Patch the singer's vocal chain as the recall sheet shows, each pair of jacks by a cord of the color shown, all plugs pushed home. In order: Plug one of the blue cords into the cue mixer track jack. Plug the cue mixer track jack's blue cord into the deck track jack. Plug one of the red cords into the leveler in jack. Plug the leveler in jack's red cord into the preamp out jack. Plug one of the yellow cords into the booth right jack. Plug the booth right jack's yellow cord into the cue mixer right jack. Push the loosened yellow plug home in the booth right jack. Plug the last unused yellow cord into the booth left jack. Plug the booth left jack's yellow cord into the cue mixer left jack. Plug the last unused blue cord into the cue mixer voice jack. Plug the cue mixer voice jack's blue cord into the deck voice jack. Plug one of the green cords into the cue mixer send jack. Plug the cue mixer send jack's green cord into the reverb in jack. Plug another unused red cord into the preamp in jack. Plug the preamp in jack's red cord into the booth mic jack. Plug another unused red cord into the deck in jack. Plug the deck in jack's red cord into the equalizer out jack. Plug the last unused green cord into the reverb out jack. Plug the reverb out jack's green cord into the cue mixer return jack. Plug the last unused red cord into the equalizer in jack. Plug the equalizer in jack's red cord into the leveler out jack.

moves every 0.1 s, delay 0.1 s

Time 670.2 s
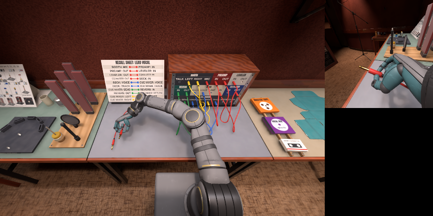C549 R444647332495563422400500506003t514528590i516547592m505538553e531603320 E500549

R521436498472508503500t501510495e531494499
R521436498471508504500t501511495i500490494
R519436498470508505500t502511495
R518436498470508506500
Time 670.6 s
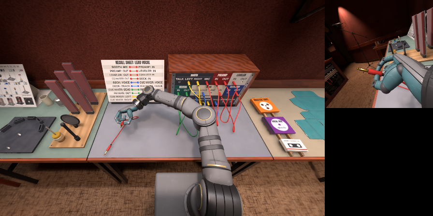C549 R450625330486536408401500515002t513528590i519547592m505538553e541600319 E500549

R516435498470508507500
R515435498470509507500
R513435498470509508500
R512435498471509508500
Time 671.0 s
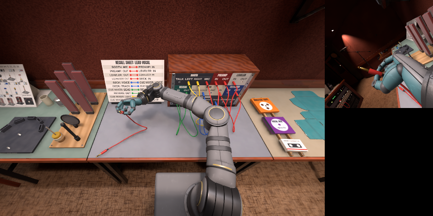C549 R455603330475503403403500525002t514528590i517547592m505538553e551599318 E500549

R511434498472508509500e528501491
R510434498474508509500
R510434498476507510500
R510434498478507509500
